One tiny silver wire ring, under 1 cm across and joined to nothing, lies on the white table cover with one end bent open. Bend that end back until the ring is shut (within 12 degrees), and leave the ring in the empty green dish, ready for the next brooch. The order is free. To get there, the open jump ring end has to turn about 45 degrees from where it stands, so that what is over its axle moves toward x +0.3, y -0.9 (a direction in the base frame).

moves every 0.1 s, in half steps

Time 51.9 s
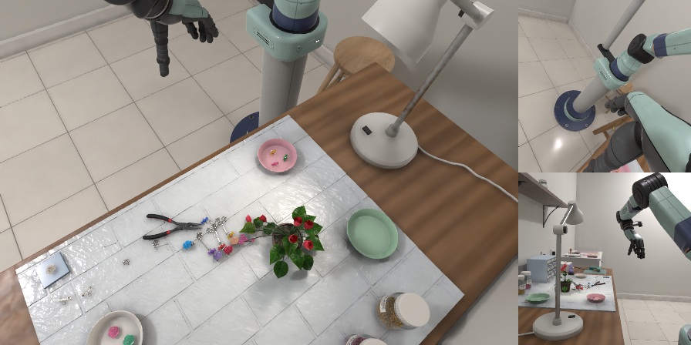C561 R469593366498600499542502591096t515488623i521606624m504606625r487607622l472604602e528528405

hold
Rm500498500
Ri498500500m500481499r500489501l500498501
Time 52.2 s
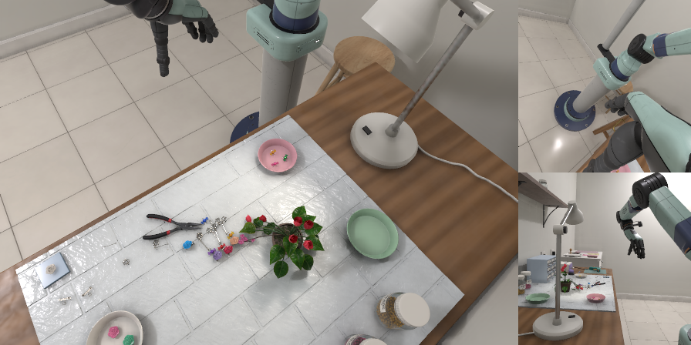C561 R469593366498600499542502591096t515488623i521606624m504604625r487606622l472604602e528528405

Ri496500500m500456485r500458494l502476507
Ri495500500m502446462r502437467l506446496
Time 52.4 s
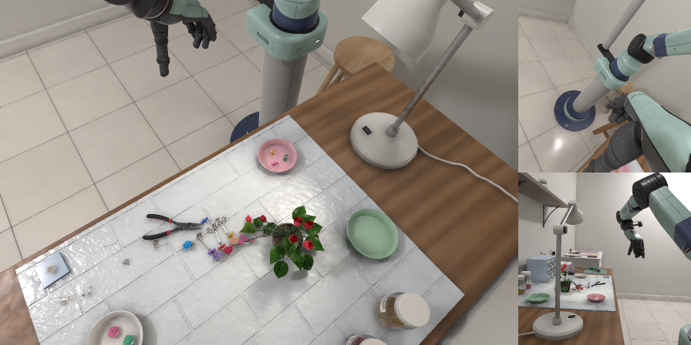C561 R469593366498600499542502591085t515488623i518605624m504570616r487574619l473587608e528528405

Rm502461457r503452448l507440467
Ri498500500m502485471l504464455
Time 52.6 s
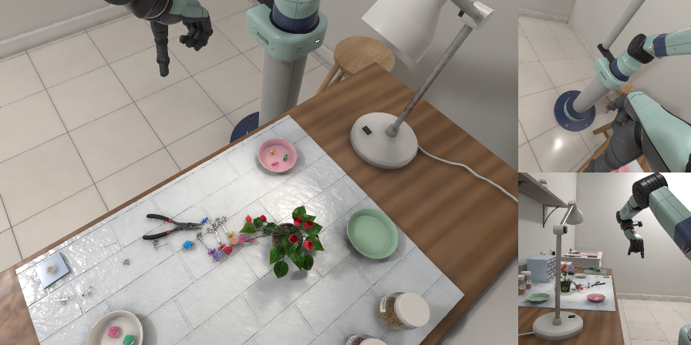C561 R469593366498600499542502591071t515488623i516604624m506545584r490540579l478540584e528528405

Rm501496488l501491467
Rm500499494l500501488
